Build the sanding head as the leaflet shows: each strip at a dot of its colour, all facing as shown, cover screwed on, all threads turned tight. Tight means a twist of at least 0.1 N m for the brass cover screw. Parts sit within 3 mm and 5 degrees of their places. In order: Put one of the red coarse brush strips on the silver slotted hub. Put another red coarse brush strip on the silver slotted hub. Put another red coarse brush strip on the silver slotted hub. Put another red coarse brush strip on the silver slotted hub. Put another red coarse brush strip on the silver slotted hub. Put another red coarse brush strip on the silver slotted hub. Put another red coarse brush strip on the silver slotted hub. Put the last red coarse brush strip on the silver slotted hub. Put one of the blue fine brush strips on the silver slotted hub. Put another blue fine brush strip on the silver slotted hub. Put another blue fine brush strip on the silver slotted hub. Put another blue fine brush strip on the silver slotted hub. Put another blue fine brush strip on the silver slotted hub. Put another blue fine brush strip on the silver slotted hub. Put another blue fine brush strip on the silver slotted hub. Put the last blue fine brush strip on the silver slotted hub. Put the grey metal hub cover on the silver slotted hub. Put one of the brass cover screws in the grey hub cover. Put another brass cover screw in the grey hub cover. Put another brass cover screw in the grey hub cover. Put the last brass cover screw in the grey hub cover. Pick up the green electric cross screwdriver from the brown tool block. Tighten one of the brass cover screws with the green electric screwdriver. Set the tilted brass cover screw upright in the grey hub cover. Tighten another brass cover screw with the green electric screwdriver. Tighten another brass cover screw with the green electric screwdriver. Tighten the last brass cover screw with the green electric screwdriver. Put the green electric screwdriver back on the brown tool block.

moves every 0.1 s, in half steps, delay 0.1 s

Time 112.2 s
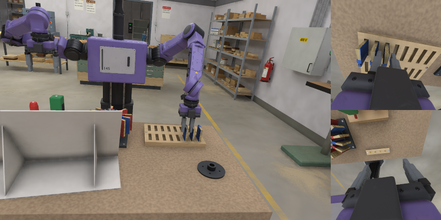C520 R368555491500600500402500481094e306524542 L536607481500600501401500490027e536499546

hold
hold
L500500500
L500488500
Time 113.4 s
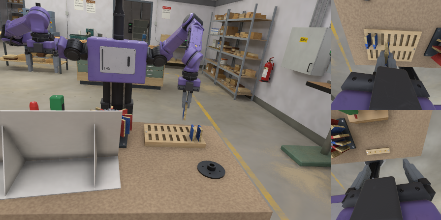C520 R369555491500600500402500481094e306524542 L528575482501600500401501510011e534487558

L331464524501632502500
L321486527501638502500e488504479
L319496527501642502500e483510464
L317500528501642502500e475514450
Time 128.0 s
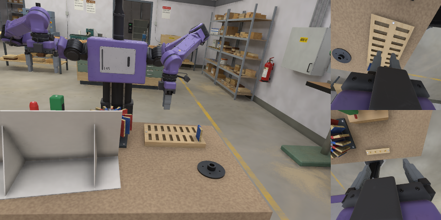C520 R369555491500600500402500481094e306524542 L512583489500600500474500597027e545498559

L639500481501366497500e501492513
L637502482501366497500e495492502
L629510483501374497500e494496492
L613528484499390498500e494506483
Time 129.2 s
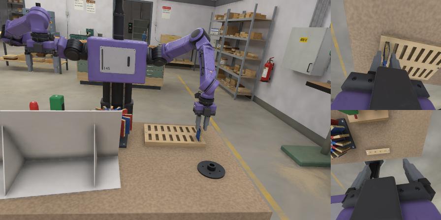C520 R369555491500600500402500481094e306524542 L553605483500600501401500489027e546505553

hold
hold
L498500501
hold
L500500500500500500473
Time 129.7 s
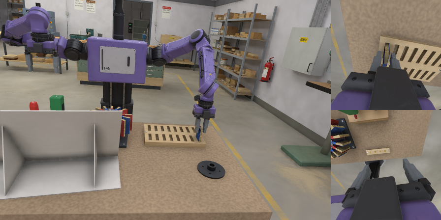C520 R368555491500600500402500481094e306524542 L553607483500600501401500490027e546506552

L500500500
hold
hold
L500496500
L500476500
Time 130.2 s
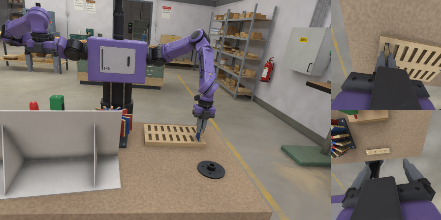C520 R368555491500600500402500481094e306524542 L553607483500600501401500490011e546506552

L500448500
L500400500e496460535
L496360500500504500500e493448547
L485340500500520500500e490446551
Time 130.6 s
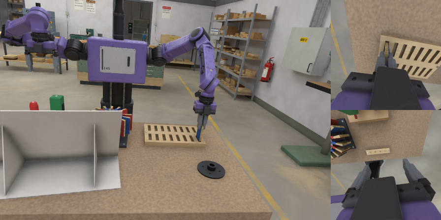C520 R369555491500600500402500481094e306524542 L553600483500600501401500490011e546502554

L469344503500542500500e488450547
L447374504502574499500e495466537
L426408505502600499500e501482526
L410448506503622501500e508500514
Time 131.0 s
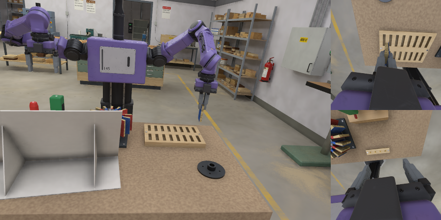C520 R368555491500600500402500481094e306524542 L548575483500600500400500510011e545494563

L403476505501632502500e511512506
L401492505501638502500e514520496
L400498506500638500500e511522491
L400500506500638500500
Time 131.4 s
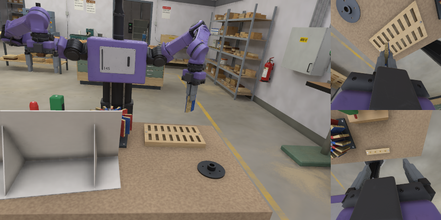C520 R368555491500600500402500481094e306524542 L533568484501600501433500574011e546495564

L400500506498638501500
L399500504501638502500
L400500506501640502500e498522468
L398500507501640502500e496524462
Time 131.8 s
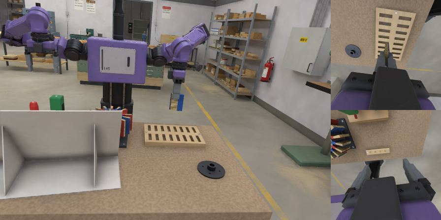C520 R368555491500600500402500481094e306524542 L516568485501600500506500600011e547498561

L400500506501638502500e493524461
L400500506501638502500e487522457
L400500506501638502500e481522454
L398500507501640502500e478522451
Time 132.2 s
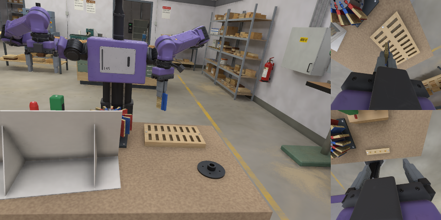C520 R369555491500600500402500481094e306524542 L499568486501600500577499564011e545501555

L398500507501640502500e474524448
L400500506501638502500e469526446
L400500506501638502500e464526446
L403500505501632502500e463528447
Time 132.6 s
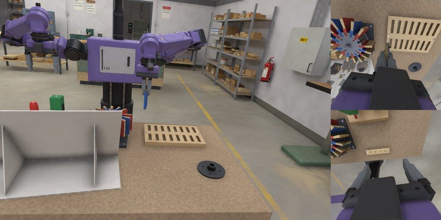C520 R368555491500600500402500481094e306524542 L482568487501600500599499489011e541505546

L410504506501624502500e462530449
L427518505501600502500e469536455
L444534503499576503500
L466540502499546503500
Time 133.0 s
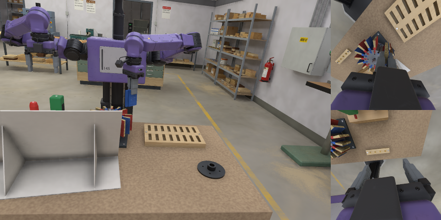C520 R368555491500600500402500481094e306524542 L467569487501600501567500426011e534510537

L485536500498524501500
L495524502
L499512503500502500500
hold
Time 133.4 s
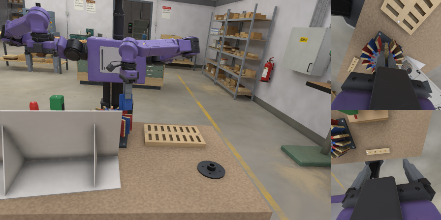C520 R369555491500600500402500481094e306524542 L463575487500600500550500413011e533514534

hold
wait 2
L499502498
L499508498
L500518500
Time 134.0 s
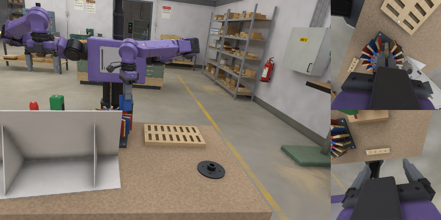C520 R368555491500600500402500481094e306524542 L463576488500600500550500413011e533515534

L500534500
L500550500
L500570500
L500580500
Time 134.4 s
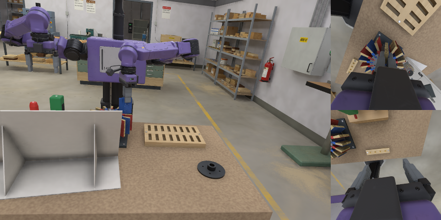C520 R368555491500600500402500481094e306524542 L463581487500600500550500413011e533517533

L500578500e501544488
L500566500
L500546500
L500528500
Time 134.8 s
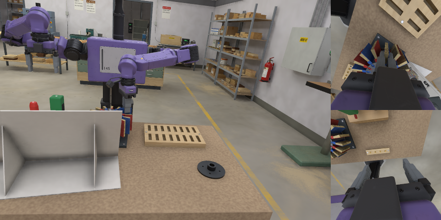C520 R369555491500600500402500481094e306524542 L463593487500600500550500414011e533523531

hold
hold
L500502500
hold
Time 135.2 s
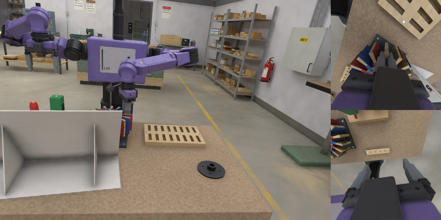C520 R368555491500600500402500481094e306524542 L463597487500600500550500414011e533525530

hold
L500500500500500500510
L500500500500500500504
hold
hold
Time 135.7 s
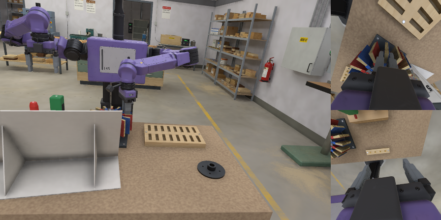C520 R368555491500600500402500481094e306524542 L463597487500600500550500413015e533525530

L501486502
L501464502
L500422500
L500376500500498500500e499440516
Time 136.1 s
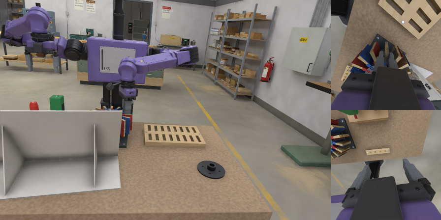C520 R368555491500600500402500481094e306524542 L463594487500600500550500413015e533524531

L504342498500490500500e496422524
L514330496500474500500e494414531
L526344490502446499500
L542374485502414499500
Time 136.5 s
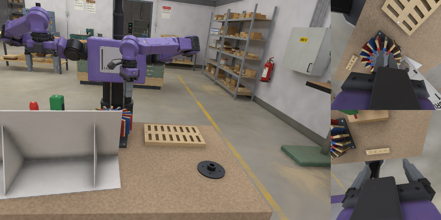C520 R368555491500600500402500481094e306524542 L464569487500600500557500418015e533513534

L554414480502388499540
L564450475500370500540
L567476474500364500531e506460537
L569492473500360500500
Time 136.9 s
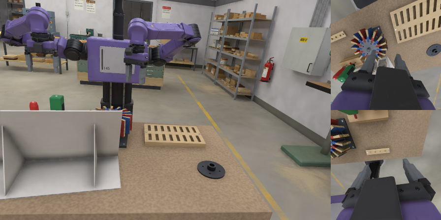C520 R368555491500600500402500481094e306524542 L473555484500600500595500468063e532500542

L570498475500360500500
L570500475500360500500
L570500475499360498500
L570498475501360497500e488472521
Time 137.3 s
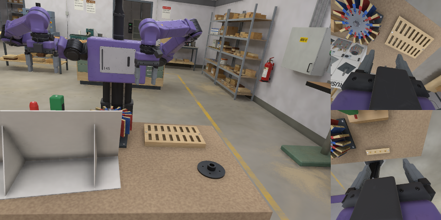C520 R368555491500600500402500481094e306524542 L484554479499600500588501547063e533494547

L569498473501360497500e486474517
L569498473500360500500
L569500473500360500500
L570500475500360500500
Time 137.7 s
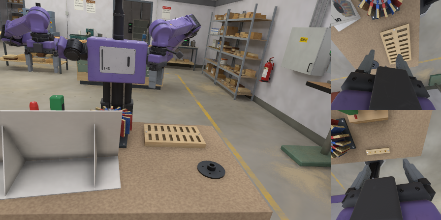C520 R368555491500600500402500481094e306524542 L496554475500600500526500596063e531489551

L570500475499360498500
L570500475499360498500e471482500
L567500474499360498500
L568498476500360500500
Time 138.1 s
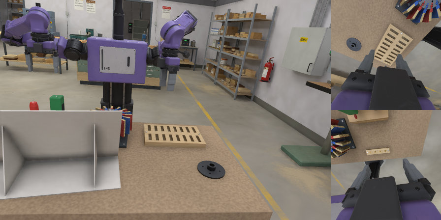C520 R368555491500600500402500481094e306524542 L507555471500600500448500585063e526485552

L566498476500366500500
L561500479500378500500
L549500482499402498500
L535500486499428498500
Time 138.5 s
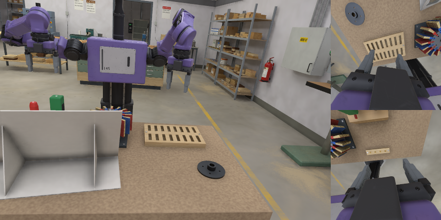C520 R368555491500600500402500481094e306524542 L518554467500600500403500526063e520484550

L522500490500456500500
L511500495500478500500
hold
hold
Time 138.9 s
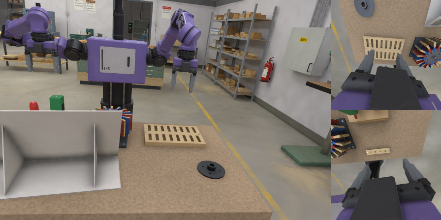C520 R368555491500600500402500481094e306524542 L522554465500600500400500500063e518484548

hold
B501500499
B505500490
B512500473
B519499453
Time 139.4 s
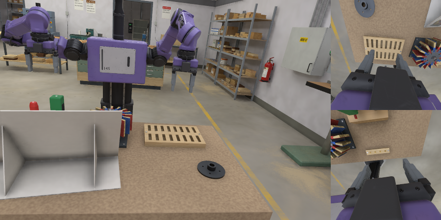C520 R368555491500600500402500482094e306524542 L521554464500600499400500500063e518484547

R496504495 L495502494 B524499441
L492502493 B526498438
B524499443
R499498503 L499498503 B519499455
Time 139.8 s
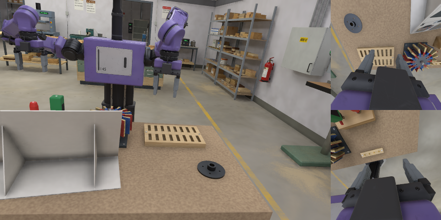C520 R354555492500600500400500497094e300524552 L501555442500600500401500515063e510484525

R502496505 B511499475
hold
R506496504 L508498507
hold
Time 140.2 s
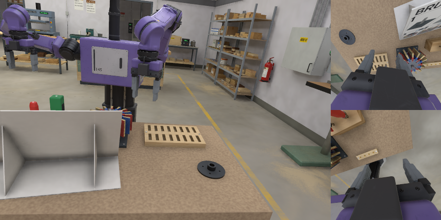C520 R345555494500600500400500506094e297524559 L487555431500600500403500524063e504484512

L503500501
hold
hold
hold
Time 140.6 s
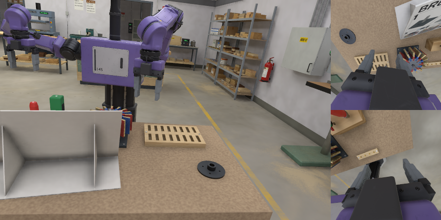C520 R346555494500600500400500506094e297524558 L488554432500600500403500524063e505484513

hold
L518500501500498500497 B500500500
L539504500500494500500
L579520499500488500500
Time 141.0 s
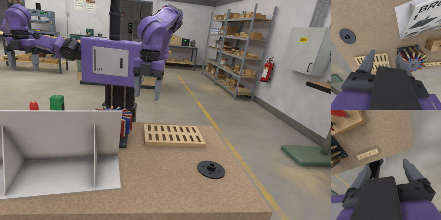C520 R346555494500600500400500506094e297524558 L489554432500600500403500524060e505484513

L617540502500484500500
L653572503500478500500
L673600503500476500500
L683622502500474500500
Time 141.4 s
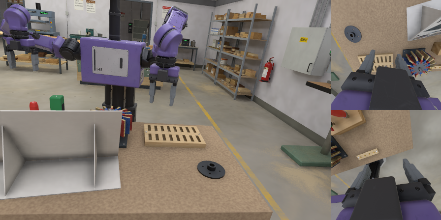C520 R346555494500600500400500506094e297524558 L505560432500600500401500516060e512486514

L685634501500474500500e580574477
L681638501500474500500e576588474
L672640501499476498500e568600471
L648640503499480498500
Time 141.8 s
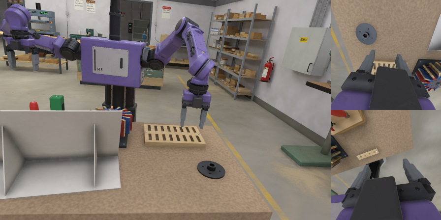C520 R346555494500600500400500506094e297524558 L535581432499600500400499501060e525497510

L617636502499484498500
L575622501499488498500
L539602500
L515574500
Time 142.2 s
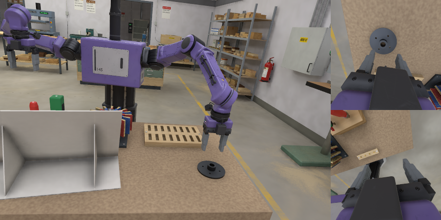C520 R346555494500600500400500506094e297524558 L557604433499600501400499490060e532514505

L504550498
L499526498
hold
L499502498
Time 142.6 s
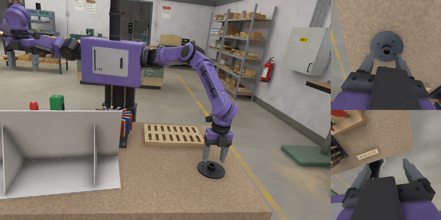C520 R346555494500600500400500506094e297524558 L559614433500600501401500489060e532521503

hold
hold
L500504500
L500512500
L499522498
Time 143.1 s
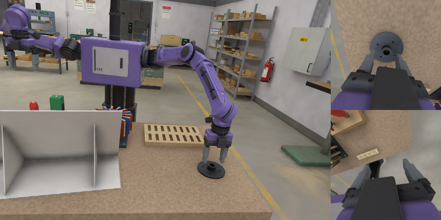C520 R346555494500600500400500506094e297524558 L559615433500600500401500489060e532521503

L498530496
L498532496
L499530498
L499522498
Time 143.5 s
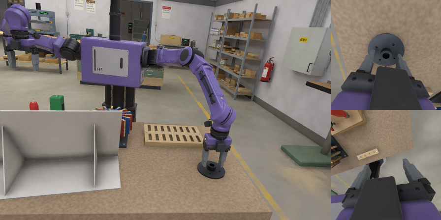C520 R346555494500600500400500506094e297524558 L559619432500600500401500489060e532524501

L500514500
L499506498
hold
hold
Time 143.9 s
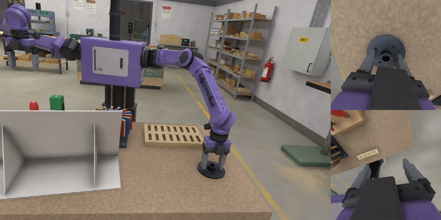C520 R346555494500600500400500506094e297524558 L559622432500600500401500489060e531527501

L500500500
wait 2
L500500500500500500460
L500500500500500500460
L500500500500500500460
L500500500500500500490
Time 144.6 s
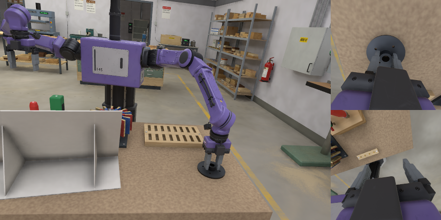C520 R346555494500600500400500506094e297524558 L559622432500600500401500489033e531527501

R508506503500506500460 L500486500500500500490
R522518505500518500460 L500464500500500500490
R551542512500540500460 L493422503
R584570521500566500469 L476376511500502500500
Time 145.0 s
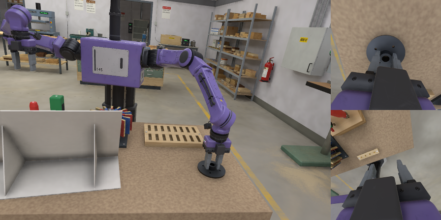C520 R347556494500600500400500509054e297524558 L559620432500600500401500489033e532526501

R603598528500580500500 L446340522500506500500
R604618530499582498500 L407326538500508500500
R581630524499564498500 L373340554500512500500e472352579
R551636516499542498500 L345370566502514499500e460368580
